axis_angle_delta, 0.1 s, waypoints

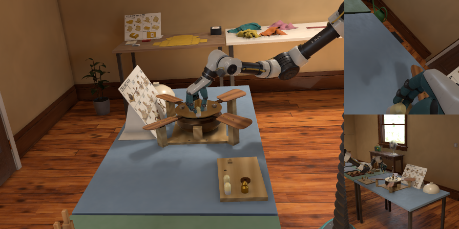R 525 -558 956, 0 1 -100, 87 -49 -1, 13, tips 15 31 124, 24 60 125, 5 59 125, -10 42 56, -22 41 51. Base. Camera 1442 530 1524, -54 -75 -38, -79 61 -9

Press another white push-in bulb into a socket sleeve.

position: -2.1 -6.0 2.0; rotation: -0.69 -0.04 -0.73 0.9; gripper: 0.1; thumb: 0.1 1.7 -0.5; index: -0.2 -0.7 -0.2; middle: 0.0 -1.0 -0.4; ring: 0.0 0.0 0.0; little: 0.1 -0.1 0.1
base: 0.0 0.1 0.0
